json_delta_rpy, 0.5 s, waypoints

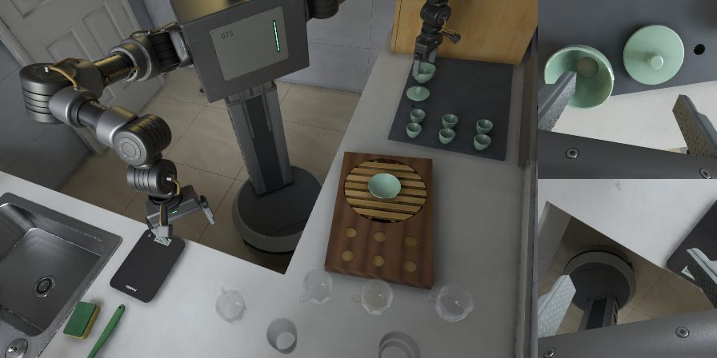R 549 -344 297, 0 0 -100, 0 -100 0, 110. L 133 641 123, 0 0 -100, 38 -92 0, 96. Base. Camera 1067 -204 1010, -62 10 -78, 35 92 -16

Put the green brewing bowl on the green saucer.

{"right": {"position": {"x": 0.4, "y": 0.4, "z": -0.1}}, "left": {"position": {"x": -40.1, "y": 42.7, "z": 0.9}, "rotation": {"roll": 0.3, "pitch": 0.0, "yaw": 2.2}}}
